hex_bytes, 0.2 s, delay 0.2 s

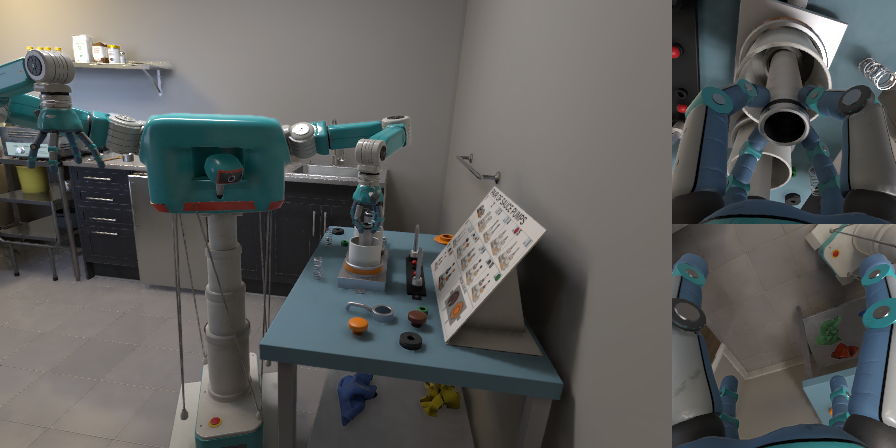R -632 162 927, 0 100 0, 97 0 24, 126, tips 0 -73 123, 72 0 123, 0 72 123, -72 0 123. L 100 335 1065, 0 100 -1, -63 -1 -78, 34, tips 0 23 123, 23 0 123, 0 -24 123, -24 0 123. Base. Camera 500, 1 29 96, 100 -4 0

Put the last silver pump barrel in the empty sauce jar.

80080080080080080000080080080080080080080080080080080080080080080080080080096180084A8008488007FF8007C67FF7C48007FF800800800
